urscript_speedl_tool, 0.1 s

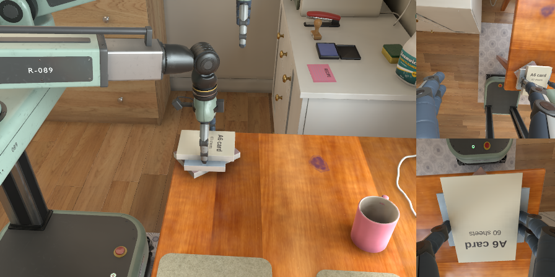R -16 675 850, 1 100 0, 8 0 100, 103, tips 0 -62 146, 12 58 147, -12 58 147. L 88 464 1080, 0 100 0, -8 0 -100, 126, tips 0 75 145, 12 -74 147, -12 -74 147. Camera 1479, -1 62 79, 100 2 0

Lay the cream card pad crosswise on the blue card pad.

speedl(in_tool([0.000, 0.000, 0.000, 0.00, 0.00, 0.00]), a=5) # right
rq_move(5) # right
set_thumb([0.000, -0.122, -0.010]) # right
set_index([0.000, 0.090, -0.001]) # right
set_middle([0.000, 0.090, -0.001]) # right
speedl(in_tool([0.000, 0.000, 0.000, 0.00, 0.00, 0.00]), a=5) # left
rq_move(0) # left
set_thumb([0.000, 0.000, 0.000]) # left
set_index([0.000, 0.000, 0.000]) # left
set_middle([0.000, 0.000, 0.000]) # left
